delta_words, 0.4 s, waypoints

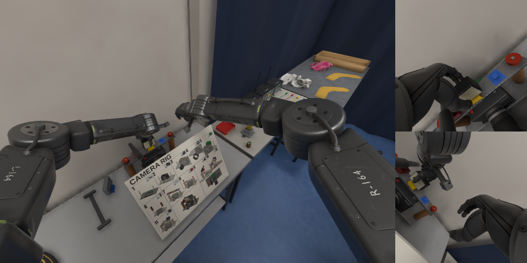R -54 450 533, 4 93 36, -74 -21 63, 40, tips 13 13 105, 20 66 105, 5 66 106, -8 34 56, -18 33 50. L -240 570 520, -3 100 -2, 65 0 -76, 44, tips 12 -11 104, 20 -68 105, 6 -67 105, -8 -35 50, -18 -34 45. Base. Camera 1554, 0 70 72, 100 0 0

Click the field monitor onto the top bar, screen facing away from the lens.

R down 1 away 1 tipaway 0 open 1t500500500i501500500m500500500r500500500l500500500 L up 19 ccw 1 open 1t500501500i500500500m500499500r500501505l501502504 B500500500
